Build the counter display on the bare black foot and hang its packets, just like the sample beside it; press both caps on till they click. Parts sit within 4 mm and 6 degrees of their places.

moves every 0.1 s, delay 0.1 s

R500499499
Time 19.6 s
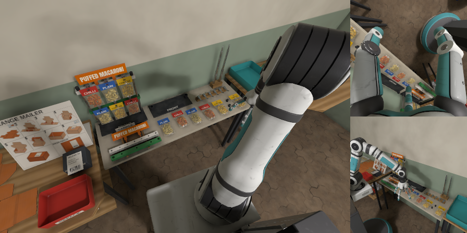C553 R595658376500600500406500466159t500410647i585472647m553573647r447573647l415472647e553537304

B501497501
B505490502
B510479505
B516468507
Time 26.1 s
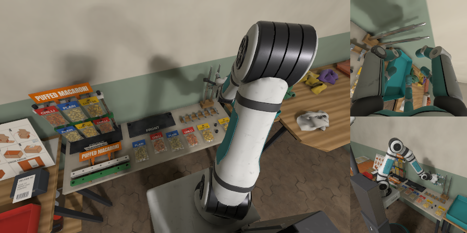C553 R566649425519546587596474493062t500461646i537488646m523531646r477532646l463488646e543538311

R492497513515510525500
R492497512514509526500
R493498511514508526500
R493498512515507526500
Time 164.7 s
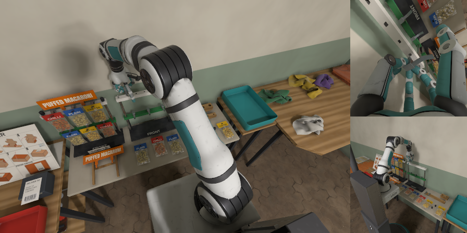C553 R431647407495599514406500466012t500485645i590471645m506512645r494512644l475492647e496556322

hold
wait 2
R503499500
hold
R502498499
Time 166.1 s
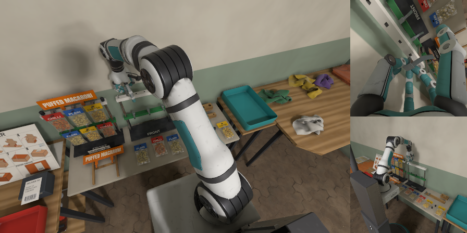C553 R431647408494599515406500466012t500485645i590471645m506512645r494512644l475492647e497556322

R501509500
R501509499
R502506499
R502505499
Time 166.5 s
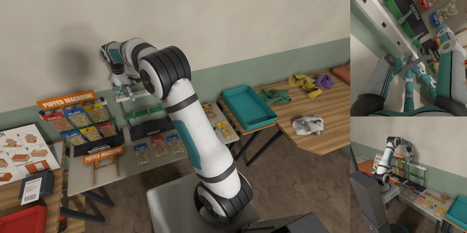C553 R431651408494599515406500466012t500485645i590471645m506512645r494512644l475492647e496557323

R502504500
R501502500
hold
hold
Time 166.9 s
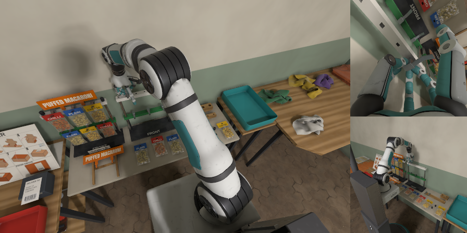C553 R431653408494599515406500466012t500485645i590471645m506512645r494512644l475492647e496558323

hold
R502502499
R502506499
R501507499
R501505499
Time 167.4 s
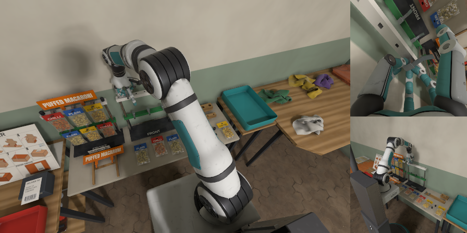C553 R431654408494599515406500466012t500485645i590471645m506512645r494512644l475492647e495558323

hold
R502500499
hold
hold
Rt500529476m492480485r506483487
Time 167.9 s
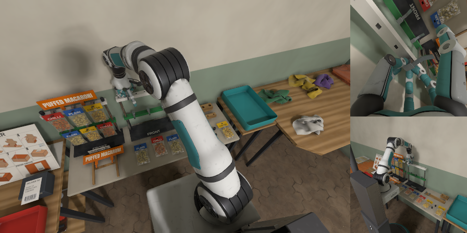C553 R431656408494599515406500466012t500485645i590471645m506512645r494512644l475492647e495558324

Rt500499496m507510500r493510500
Rt500480497
Rt500481497m508509499r492509499
Rt500480501m509510499r492510499
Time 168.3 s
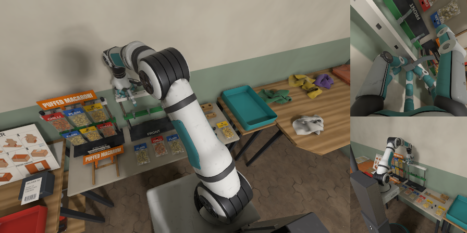C553 R431656408494599515406500466029t500476642i590471645m511519644r489519644l475492647e495558324

Rt500499503m504503501r497503501
Rt500506504m501499502r499499503
Rt500508503r501496503
Rt500505502m498496502
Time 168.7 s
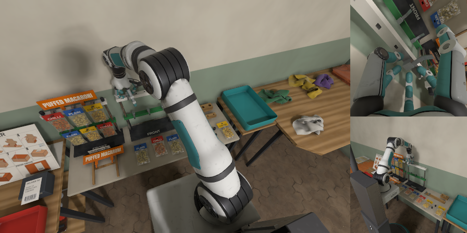C553 R431656408494599515406500466042t500470645i590471645m516523645r484523645l475492647e495558324

Rr501497501
hold
hold
R503487496
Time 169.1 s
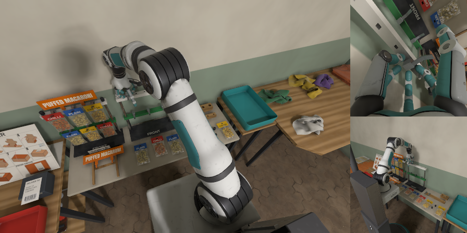C553 R431656408494599515406500466035t500473647i590471645m514520647r485520646l475492647e495558324

R505476492
R514474484
R526481479
R539492486
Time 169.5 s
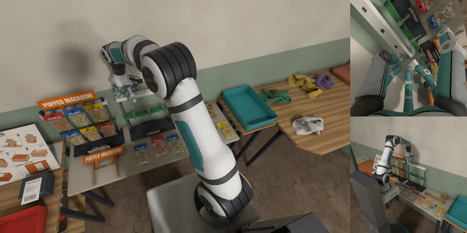C553 R435648403494599515406500466035t500473647i590471645m514520647r485520647l475492647e499553319

R548503496
R552508500
R553508500
R553509500
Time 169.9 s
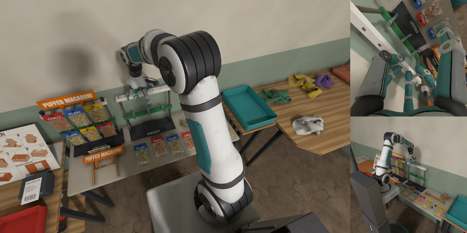C553 R458649401494599515406499466035t500473647i590471645m514520647r485520647l475492647e511544313

R552511501499500501500
R550516502
R548520504
R545526506
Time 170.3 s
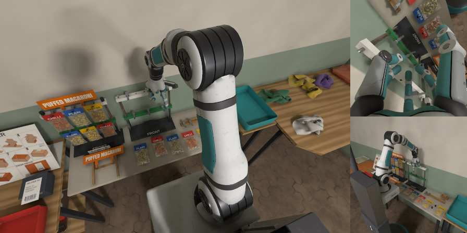C553 R477655403493599514406498466035t500473647i590471645m514520647r485520647l475492647e517542313

R541531508
R537535509
R534538510
R531540510
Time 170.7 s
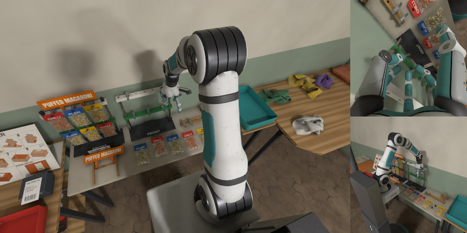C553 R494670407493599514406498466035t500473647i590471645m514520647r485520647l475492647e521544320

R529541511500500501500
R528542511
R529542511
R528541511
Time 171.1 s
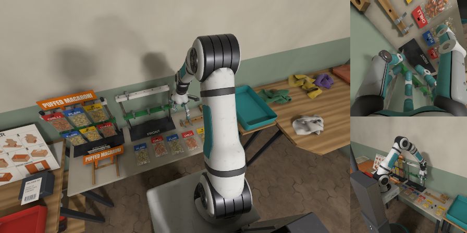C553 R506689412492599513406497466035t500473647i590471645m514520647r485520647l475492647e524553331

R528541511
R528541511
R528541511
R527541511501500501500
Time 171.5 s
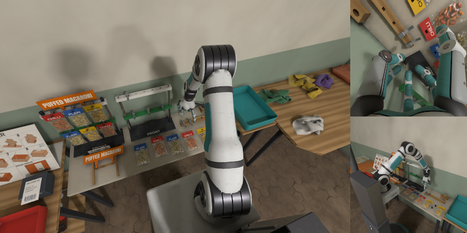C553 R519707417492599513406497465035t500473647i590471645m514520647r485520647l475492647e529565343

R525539511
R518534509
R510529508
R503521506
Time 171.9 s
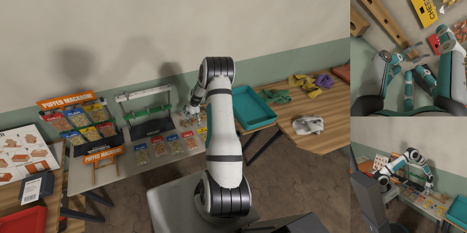C553 R528725423491599513406496465035t500473647i590471645m514520647r485520647l475492647e534582353

R500514503
R499506501
hold
hold
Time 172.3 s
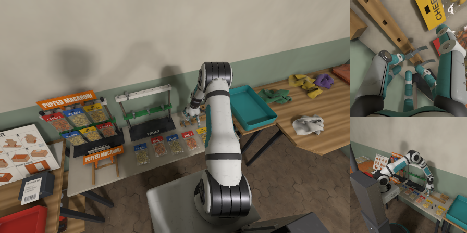C553 R528729424491599514406496465035t500473647i590471645m514520647r485520647l475492647e534585355

hold
hold
hold
R499499499
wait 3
Rt500502500i519494488l436479498
